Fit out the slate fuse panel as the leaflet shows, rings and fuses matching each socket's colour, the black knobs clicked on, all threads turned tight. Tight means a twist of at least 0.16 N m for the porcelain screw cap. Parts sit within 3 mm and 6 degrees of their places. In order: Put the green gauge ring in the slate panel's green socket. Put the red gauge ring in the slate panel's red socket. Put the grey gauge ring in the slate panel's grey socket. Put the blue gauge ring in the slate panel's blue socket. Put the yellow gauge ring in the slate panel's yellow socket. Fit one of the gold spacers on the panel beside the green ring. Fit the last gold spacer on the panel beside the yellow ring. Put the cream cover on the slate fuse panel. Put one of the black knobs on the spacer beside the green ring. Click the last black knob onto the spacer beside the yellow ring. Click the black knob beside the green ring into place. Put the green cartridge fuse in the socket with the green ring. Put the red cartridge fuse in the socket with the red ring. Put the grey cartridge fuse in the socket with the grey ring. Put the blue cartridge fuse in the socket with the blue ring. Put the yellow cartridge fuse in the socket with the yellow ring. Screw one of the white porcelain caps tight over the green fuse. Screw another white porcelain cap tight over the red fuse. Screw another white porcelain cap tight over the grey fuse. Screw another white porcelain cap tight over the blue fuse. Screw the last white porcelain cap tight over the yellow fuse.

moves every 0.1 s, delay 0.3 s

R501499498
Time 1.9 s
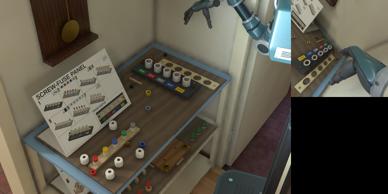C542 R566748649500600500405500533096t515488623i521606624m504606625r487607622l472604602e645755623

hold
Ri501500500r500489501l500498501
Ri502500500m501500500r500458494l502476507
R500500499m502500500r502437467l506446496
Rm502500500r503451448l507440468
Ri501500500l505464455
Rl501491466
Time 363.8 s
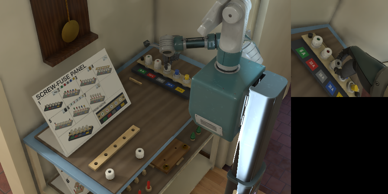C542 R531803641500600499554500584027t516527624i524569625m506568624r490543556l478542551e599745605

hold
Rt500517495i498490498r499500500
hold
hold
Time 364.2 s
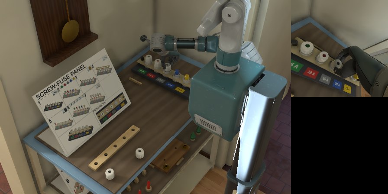C542 R531803641500600500563500578027t517526624i524569625m506567624r490543556l478542551e596746605

R501499499500499500500t500513497i499493499m500495499
R501499499500498500500t500505499i500498499m500498499
Rt500499500i500501500m500501500
R500499498500496500500i500502500
R500498498500479500500t500499500i500502500m500502500e517489503
R500498498500460500500t500498500i500502500m500503500
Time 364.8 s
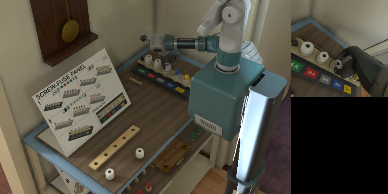C542 R531803642500600500562500579029t517525624i524570625m506567624r490543556l478542551e597746605

R500497499500448500500t500497500i500503500m500504500
R500498498500445500500t499497500i500502500r500500501l500500501
R500497499500445500500t499497500m500502500r501498503l501498502
R500497499500446501500t499498500i500501500m500502500r500498506l501498505
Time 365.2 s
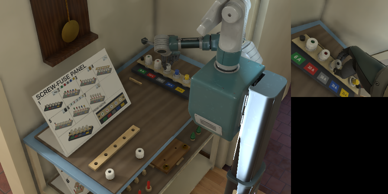C542 R531803641501600500530500595034t517523624i524572625m506571624r490543556l478542551e608740606

R499497499500446501500r500499504l500499503
R500497498500448501500t499499500l500499502e522473499
R500497499500455501500r500500502l500500502
R500497500499463502500
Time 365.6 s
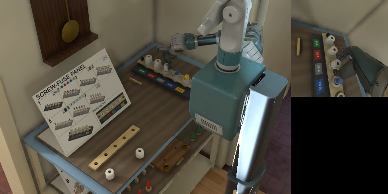C542 R531803641502600500449501586040t516520624i524574625m506574625r490541561l478540555e623730605

R500499500499468501500r500500502
R500498500500469501500r500500502l501500502
R500499499500469501500r500500502
R499499499500469501500m501500500r500500502l500500502
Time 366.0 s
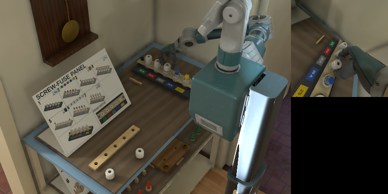C542 R531802642501600500411501546041t515519624i524575625m506574625r490541563l478540557e626724605

R499499499500468501500l500500501
R499500499500462500500r500499501
R499500499500455500500e472524503
R499500499500449501500
